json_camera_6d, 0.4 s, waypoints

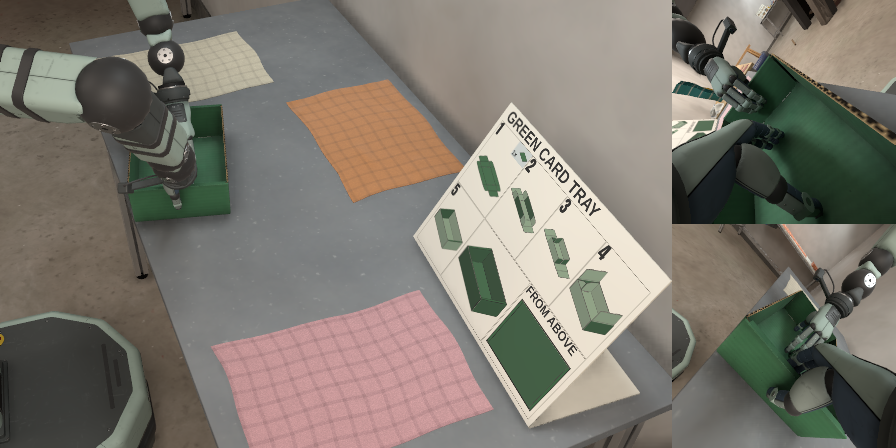R -289 -43 1423, -2 71 71, -15 -70 70, 17, tips 13 29 103, 17 58 105, 3 59 106, -10 58 102. L -313 -126 1551, 0 75 66, -28 -63 72, 81, tips 13 11 102, 18 -89 104, 3 -90 105, -11 -90 102. Base. Camera 982, 2 -73 -68
{"right": {"position": [-0.289, -0.043, 1.423], "rotation": [-0.989, 0.085, -0.120, -0.145, -0.701, 0.698], "gripper": 0.017, "thumb": [0.013, 0.029, 0.103], "index": [0.017, 0.058, 0.105], "middle": [0.003, 0.059, 0.106], "ring": [-0.010, 0.058, 0.102]}, "left": {"position": [-0.313, -0.126, 1.551], "rotation": [-0.960, 0.186, -0.207, -0.279, -0.632, 0.723], "gripper": 0.081, "thumb": [0.013, 0.011, 0.102], "index": [0.018, -0.089, 0.104], "middle": [0.003, -0.090, 0.105], "ring": [-0.011, -0.090, 0.102]}, "base": [0.000, 0.000, 0.000]}

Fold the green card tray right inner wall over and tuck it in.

{"right": {"position": [-0.288, -0.043, 1.421], "rotation": [-0.989, 0.083, -0.119, -0.143, -0.700, 0.700], "gripper": 0.002, "thumb": [0.016, 0.055, 0.090], "index": [0.017, 0.038, 0.098], "middle": [0.004, 0.046, 0.102], "ring": [-0.010, 0.054, 0.101]}, "left": {"position": [-0.315, -0.119, 1.560], "rotation": [-0.959, 0.184, -0.214, -0.282, -0.636, 0.718], "gripper": 0.073, "thumb": [0.012, 0.005, 0.103], "index": [0.018, -0.089, 0.104], "middle": [0.003, -0.080, 0.107], "ring": [-0.010, -0.089, 0.102]}, "base": [0.000, 0.000, 0.000]}
